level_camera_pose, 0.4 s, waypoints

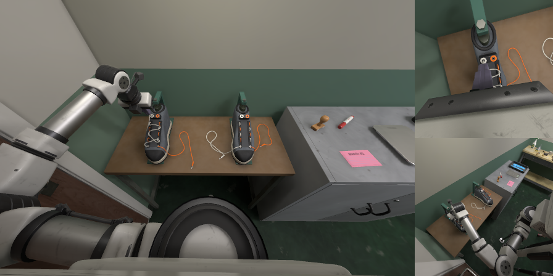R -266 402 481, 2 90 44, 100 -2 -1, 0. Base. Camera 601, 0 77 63, 100 0 0
R434600370502590544600498499000 B500500500

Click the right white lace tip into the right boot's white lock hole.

R434603371502590544600498499000
